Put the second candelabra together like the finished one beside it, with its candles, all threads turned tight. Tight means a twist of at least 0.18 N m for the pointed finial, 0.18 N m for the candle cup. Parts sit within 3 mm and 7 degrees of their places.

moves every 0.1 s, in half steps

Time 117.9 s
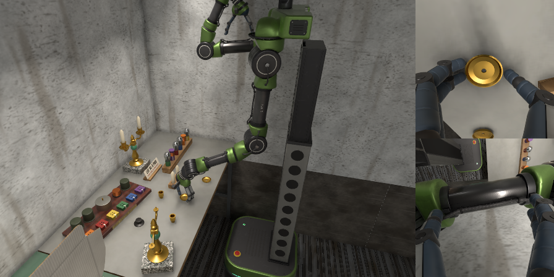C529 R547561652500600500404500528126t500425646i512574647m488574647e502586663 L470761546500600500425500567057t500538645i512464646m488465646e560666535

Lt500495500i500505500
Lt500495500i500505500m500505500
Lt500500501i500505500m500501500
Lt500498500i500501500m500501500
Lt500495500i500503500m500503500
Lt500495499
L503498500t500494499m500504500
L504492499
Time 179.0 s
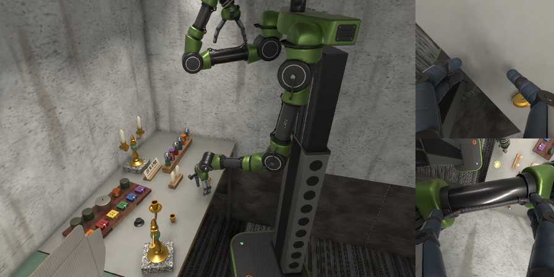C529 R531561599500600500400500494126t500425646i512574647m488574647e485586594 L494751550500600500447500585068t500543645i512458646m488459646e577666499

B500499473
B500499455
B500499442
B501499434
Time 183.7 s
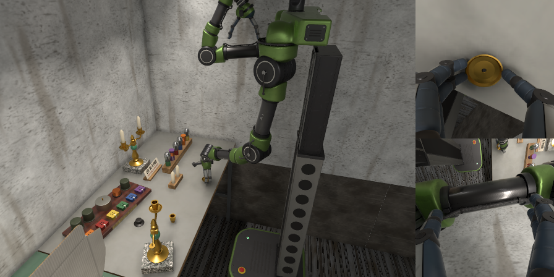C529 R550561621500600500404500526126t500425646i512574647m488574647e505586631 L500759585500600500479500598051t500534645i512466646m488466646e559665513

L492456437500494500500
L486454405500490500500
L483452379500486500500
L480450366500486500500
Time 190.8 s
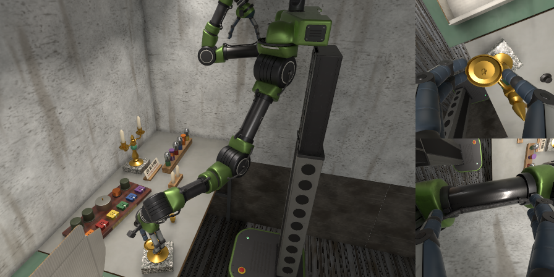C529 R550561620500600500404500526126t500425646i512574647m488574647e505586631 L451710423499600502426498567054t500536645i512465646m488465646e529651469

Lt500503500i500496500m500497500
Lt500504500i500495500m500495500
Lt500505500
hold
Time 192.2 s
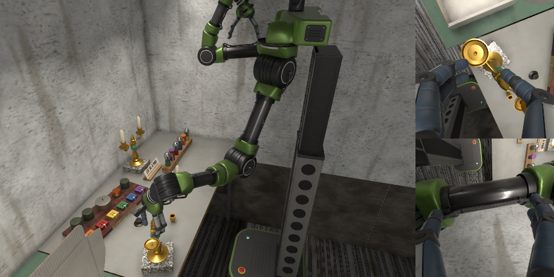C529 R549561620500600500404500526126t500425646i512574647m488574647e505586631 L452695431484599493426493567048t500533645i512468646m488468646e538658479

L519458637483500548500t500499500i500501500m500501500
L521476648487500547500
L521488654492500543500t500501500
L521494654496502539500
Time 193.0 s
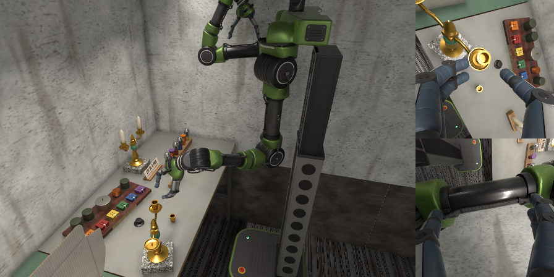C529 R550561620500600500404500526126t500425646i512574647m488574647e505586631 L456689476447584488434469569046t500532645i512469646m488469646e573666507

L514544636516506497500
L510578613516504484500
L507606590514504473500
L505628563511502463500
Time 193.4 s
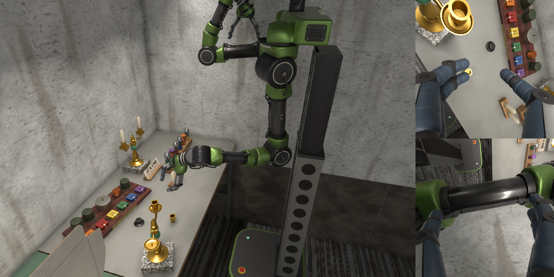C529 R550561620500600500404500526126t500425646i512574647m488574647e505586631 L458699495451587496434466567046t500532645i512469646m488469646e580665508

L502640543506502456500
L500646528503500453500
L499650521503500451500
L500648516503500451500
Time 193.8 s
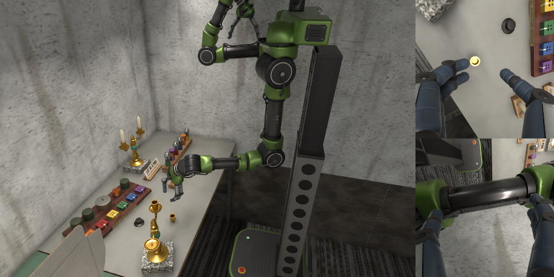C529 R550561620500600500404500526126t500425646i512574647m488574647e505586631 L458721501473596498428481567046t500532645i512469646m488469646e571666505

L500642516503500453500
L500622513503500459500
L502596512503500469500
L502558506502502480500
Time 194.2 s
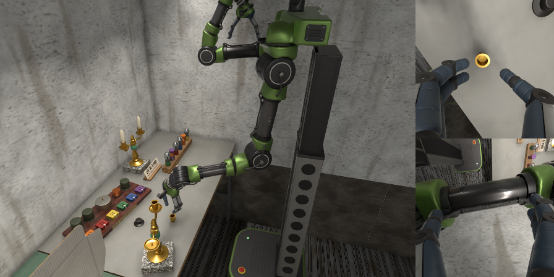C529 R549561620500600500404500526126t500425646i512574647m488574647e505586631 L458742503496600500426497567046t500532645i512469646m488469646e557666503

L503530503
hold
hold
hold
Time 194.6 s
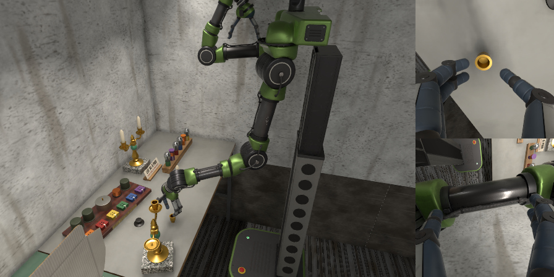C529 R550561620500600500404500526126t500425646i512574647m488574647e505586631 L458746504500600500426500567046t500532645i512469646m488469646e554665503

hold
hold
hold
hold
L502498499
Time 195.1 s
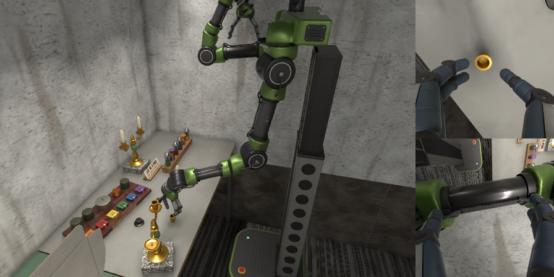C529 R550561620500600500404500526126t500425646i512574647m488574647e505586631 L458746504500600500426500567046t500532645i512469646m488469646e554665503

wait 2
L502518499
L502536496
L502550496
L500550497498498501500
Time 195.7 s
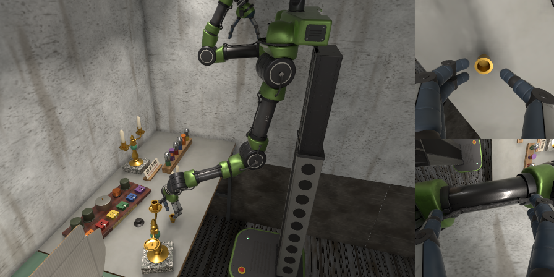C529 R550561620500600500404500526126t500425646i512574647m488574647e505586631 L458750503500600501426500567046t500532645i512469646m488469646e552665502

L502546499
L503538500
L503524500
hold
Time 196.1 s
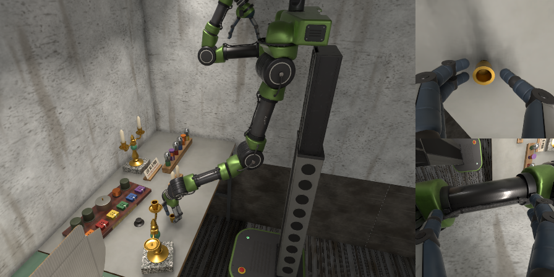C529 R550561620500600500404500526126t500425646i512574647m488574647e505586631 L458756503500600500425500567046t500532645i512469646m488469646e550665502

hold
hold
hold
Lt500496500i500504500m500504500
Lt500488500i500512500m500512500
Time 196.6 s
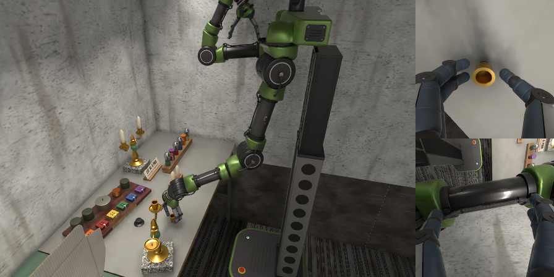C529 R550561620500600500404500526126t500425646i512574647m488574647e505586631 L458757503500600500425500567042t500530646i512471646m488471646e549664502

Lt500488500m500512500
Lt500489500i500511500m500512500
Lt500496499i500502499m500503499
Lt500493497i500504498m500505498
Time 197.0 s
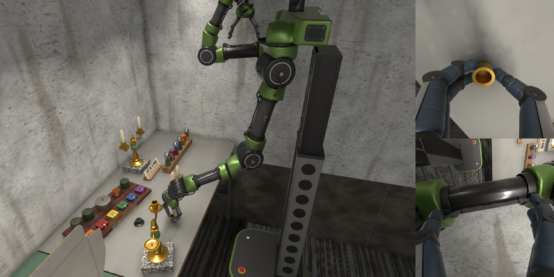C529 R550561620500600500404500526126t500425646i512574647m488574647e505586631 L458757503500600500425500567023t500520646i512481646m488480647e549664502

Lt500489495i500507497m500508496
Lt500489496m500510497
L503494500i500508498m500511497
L503476500
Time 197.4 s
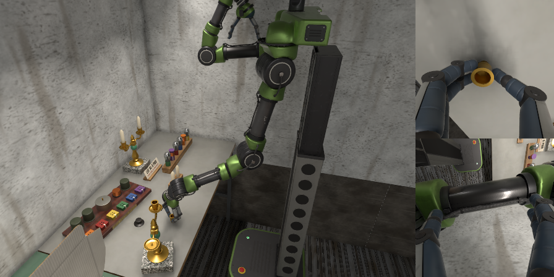C529 R550561620500600500404500526126t500425646i512574647m488574647e505586631 L458757503500600500425500567021t500518644i512482646m488480646e549664502

L503454500501498504500
L502422499503492513500
L504396499505484522500
L507374499508476532500
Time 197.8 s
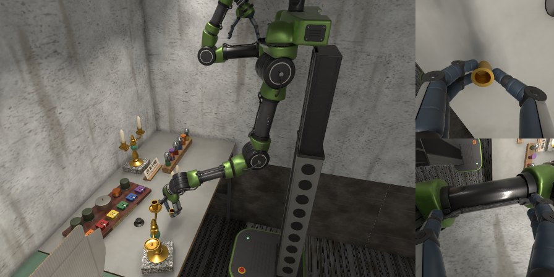C529 R549561620500600500404500526126t500425646i512574647m488574647e505586631 L458746503493600501423494563021t500519644i512482646m488480646e556666503

L508360501508472538500
L508354501510470541500
L507352502509470542500
L506352501510470541500
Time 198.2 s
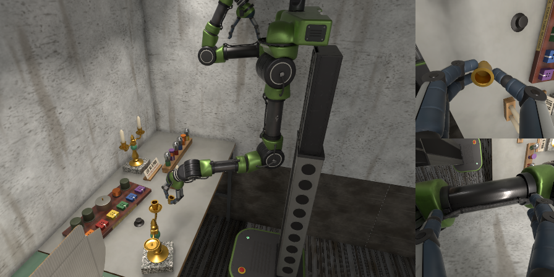C529 R550561620500600500404500526126t500425646i512574647m488574647e505586631 L458724503472596503417474550021t500519644i512482646m488480646e572666505

L506352501509470542500
L506352498510470541500
L505354493510468541500
L503366469508466535500
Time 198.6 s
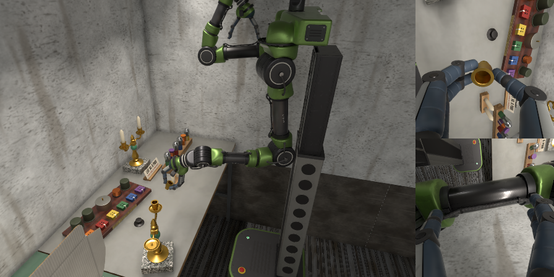C529 R550561620500600500404500526126t500425646i512574647m488574647e505586631 L458701502452588502418454534021t500519644i512482646m488480646e584665507

L497384440506462529500
L494418404503462516500
L488450378503462503500
L484476361501464492500
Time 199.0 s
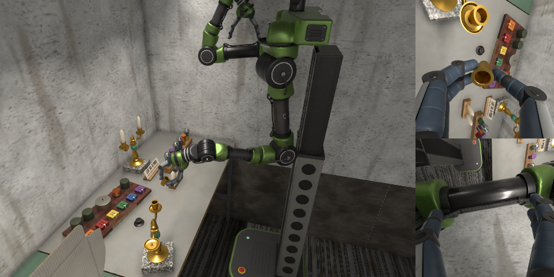C529 R550561620500600500404500526126t500425646i512574647m488574647e505586631 L457689489445583493417447517021t500519644i512482646m488480646e586664508

L483490353502466483500
L482496349504466476500
L483496348508466472500
L485496349510468468500
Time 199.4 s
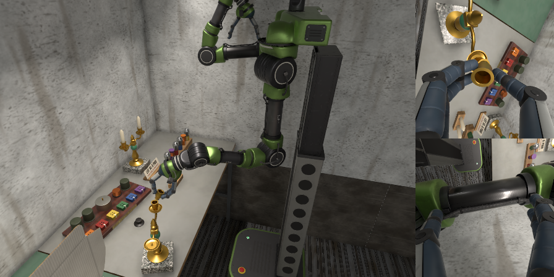C529 R549561620500600500404500526126t500425646i512574647m488574647e505586631 L454689466457590487410457500021t500519644i512482646m488480646e573666507

L486496354515468464500
L486498361515470462500
L486502369517470460500
L485512378518472459500
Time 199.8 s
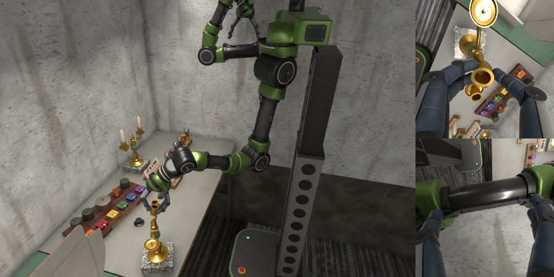C529 R550561620500600500404500526126t500425646i512574647m488574647e505586631 L451689444478597490404477483021t500519644i512482646m488480646e554665497

L487522389519472461500
L491530407518476465500
L494534430516480472500
L497524456510488481500
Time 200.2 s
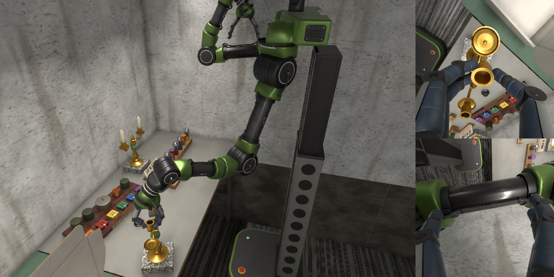C529 R549561620500600500404500526126t500425646i512574647m488574647e505586631 L450695430497600498405497469021t500519644i512482646m488480646e539660485

hold
hold
Lm500511496
hold
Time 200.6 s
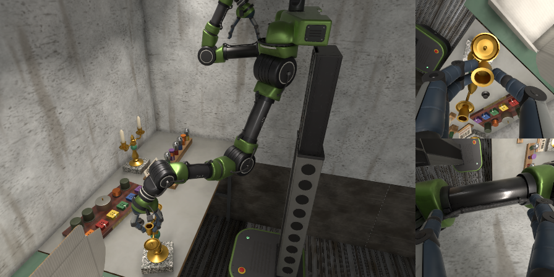C529 R550561620500600500404500526126t500425646i512574647m488574647e505586631 L450696429500600500405500468021t500519644i512482646m488480646e536658483

hold
hold
hold
L509510485
L514520470
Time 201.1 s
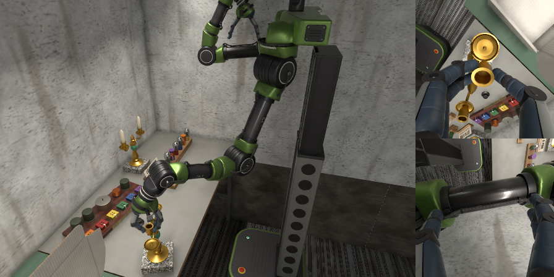C529 R549561620500600500404500526126t500425646i512574647m488574647e505586631 L450696428500600500405500468020t500519644i512482646m488481646e536658482

L516528466
L514530470
L510522481
hold
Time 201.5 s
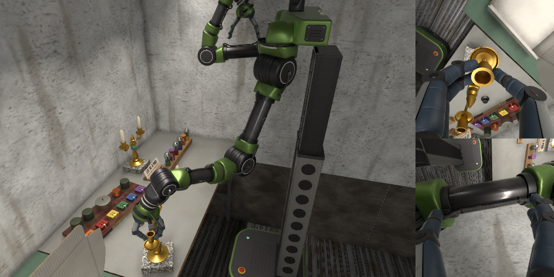C529 R550561620500600500404500526126t500425646i512574647m488574647e505586631 L451701423500600500405500468020t500519644i512482646m488481646e536658481

hold
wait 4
L504496502
hold
hold
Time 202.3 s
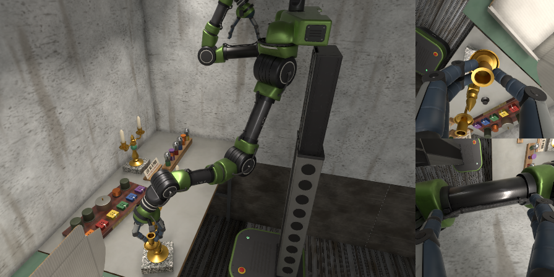C529 R549561620500600500404500526126t500425646i512574647m488574647e505586631 L452701423500600500405500468020t500519644i512482646m488481646e537658481

hold
L503496503
hold
L503498503
L503500503
L503504503
L503508503
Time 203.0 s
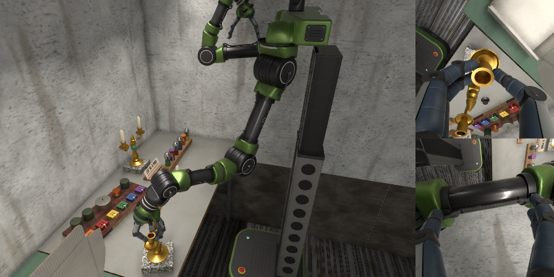C529 R549561620500600500404500526126t500425646i512574647m488574647e505586631 L452702423500600500405500468020t500519644i512482646m488481646e537658481

L503512503
L503514503
hold
hold
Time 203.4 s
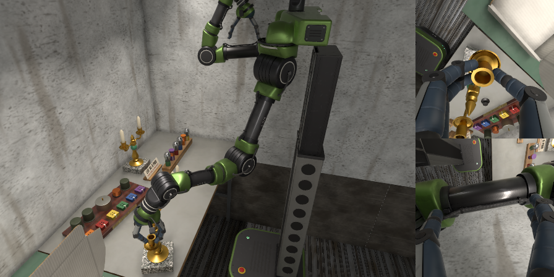C529 R549561620500600500404500526126t500425646i512574647m488574647e505586631 L452704423500600500405500468021t500519645i512482646m488481646e537658481

L503500500
hold
hold
L503498503500544500500
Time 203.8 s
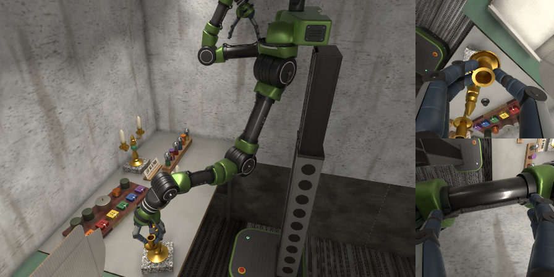C529 R550561620500600500404500526126t500425646i512574647m488574647e505586631 L452704423500600500405500468020t500519645i512482646m488481646e537658481

L503498503500590500500t500491497i500506498
L503500503500630500500
L503498503501650502500i500505499m500509497
L504498505501658502500
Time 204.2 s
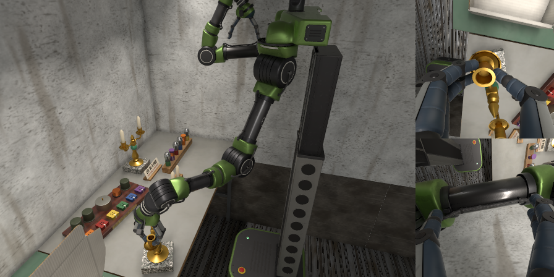C529 R549561620500600500404500526126t500425646i512574647m488574647e505586631 L452704423501600499405501530021t500520645i512483646m488482646e534656476

L504498505501660502500t500490497
L504498505501660502500
L504498505504652502500t500493498i500504499m500506498
L504498505506618501500t500498499i500501499m500502499
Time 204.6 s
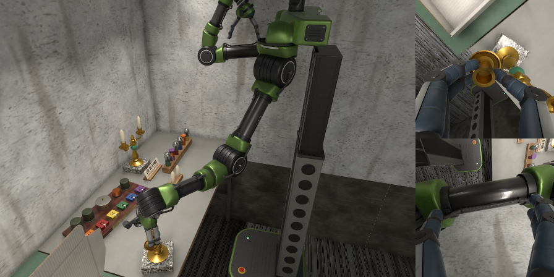C529 R550561620500600500404500526126t500425646i512574647m488574647e505586631 L452704424500600498457501590021t500520645i512483646m488482646e525648467

L504498505504568499500t500501500i500499500m500499500
L503498503503492500500t500502500i500498500m500498500
L501498502500426500500t500503500i500497500m500497500
L503498500500378500500
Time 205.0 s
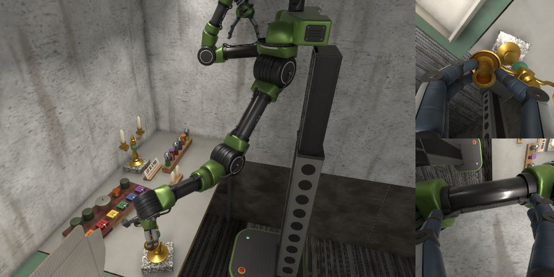C529 R549561620500600500404500526126t500425646i512574647m488574647e505586631 L452705423500600500456501590026t500523645i512480646m488479646e523645465

L503496500500354500500
L504496502501346502500i500498500
L503496503500342503500m500499500
L501496502500342503500
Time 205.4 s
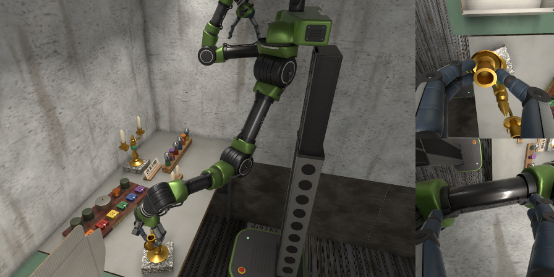C529 R550561620500600500404500526126t500425646i512574647m488574647e505586631 L452705423502600500405502530029t500524645i512478646m488478646e532654473

L501496502498348504500t500497501i500502501m500502501
L498494501498384504500t500501501i500503501m500503501
L498494501498434504500i500503501m500504501
L500496503500510503500t500494498i500503499m500503499
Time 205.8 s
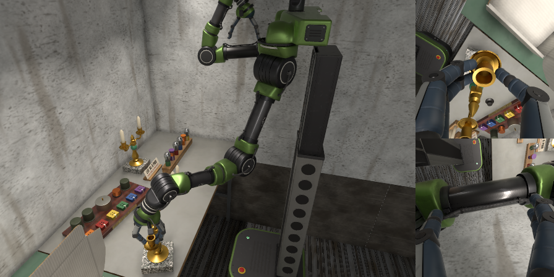C529 R549561620500600500404500526126t500425646i512574647m488574647e505586631 L452704423501600500404501473027t500524646i512480647m488480647e536658480

L503498503500576503500t500484494i500510496m500510496
L503498503500622500500t500479492i500514495m500514495
L501498502501646502500t500486495i500510497m500509497
L503496503501656502500t500485495m500509497
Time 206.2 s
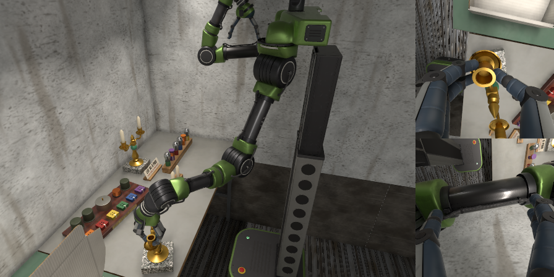C529 R549561620500600500404500526126t500425646i512574647m488574647e505586631 L452705423502600500405502530020t500520644i512483646m488483646e534656476

L503496503503660503500t500486495
L503496503503660503500
L503496503504654502500t500490497i500507498m500506498
L503496503504620502500t500496499i500502499m500502499
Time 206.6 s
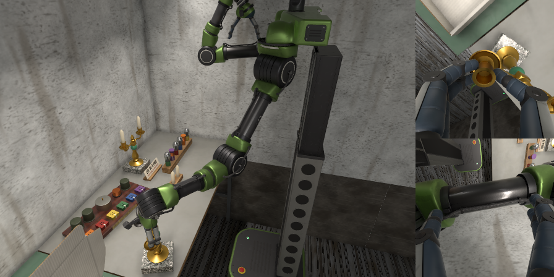C529 R550561620500600500404500526126t500425646i512574647m488574647e505586631 L452705424500600499457502590020t500520644i512483646m488483646e525648467

L503494503504570502500t500501500i500499500m500499500
L503496503503494500500t500502500i500498500m500498500
L501496502500426500500t500502500i500498500m500498500
L501498502500378500500i500498500
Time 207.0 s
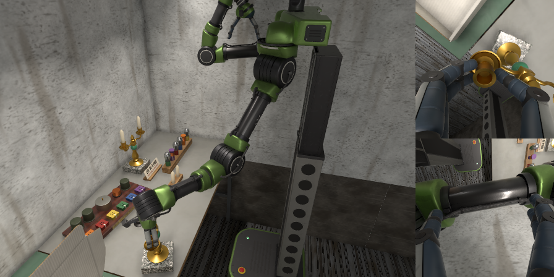C529 R549561620500600500404500526126t500425646i512574647m488574647e505586631 L452705423501600499455501589026t500523645i512480646m488480646e523645465

L503496503501354502500m500499500
L504496502501346502500
L504496502500344503500
L501496502500342503500
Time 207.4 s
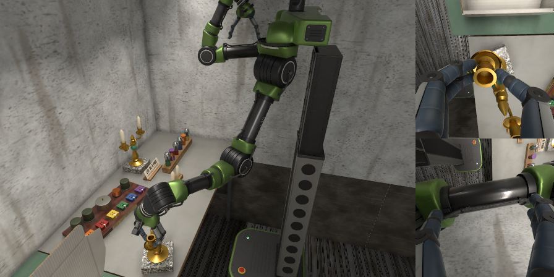C529 R550561620500600500404500526126t500425646i512574647m488574647e505586631 L452705423502600500405502530027t500523645i512479646m488480646e532654473

L501496502498350504500t500502501i500502501m500502501
L498496501499384506500t500495499i500504500m500503500
L498494501499426506500t500484494i500512496m500511496
L500496503t500473488i500520492m500520492
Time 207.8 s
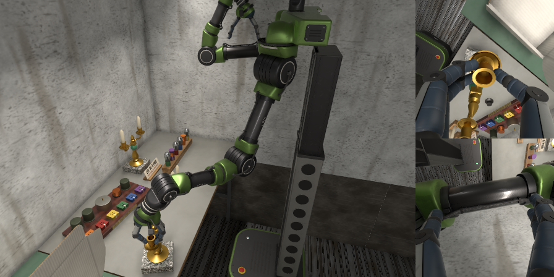C529 R549561620500600500404500526126t500425646i512574647m488574647e505586631 L452705423500600500404500471020t500520644i512483646m488482646e537658480

L501496502498484501500t500481492i500515494m500516494
Lt500487495i500511496m500512496
Lt500488496
hold
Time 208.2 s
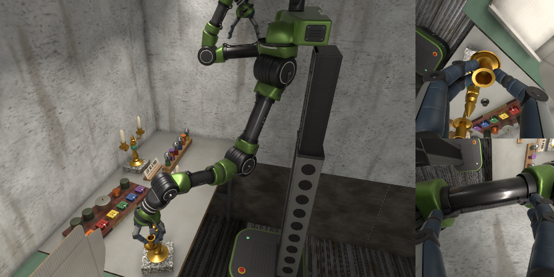C529 R549561620500600500404500526126t500425646i512574647m488574647e505586631 L452705423500600500406500467020t500519644i512483646m488482646e537658481

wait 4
L501494502
hold
hold
L503494503500546500500
L501494504500592500500
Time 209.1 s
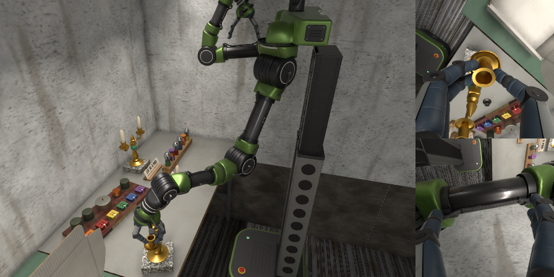C529 R549561620500600500404500526126t500425646i512574647m488574647e505586631 L452705423501600500403501476020t500520644i512483646m488482646e537658481

L501494504500632500500
L501494504501650502500
L501494504501656502500
L501494504503658503500
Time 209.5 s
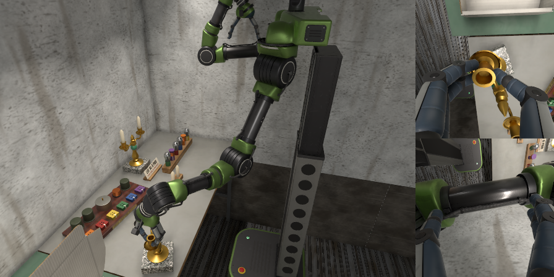C529 R549561620500600500404500526126t500425646i512574647m488574647e505586631 L452705423502600499413502550020t500520644i512483646m488482646e532654474

L501494504503658503500
L503494503503652503500t500490497i500508498m500508498
L501492504504618502500t500497499i500503499m500503499
L503492503503568500500t500501500i500499500m500499500
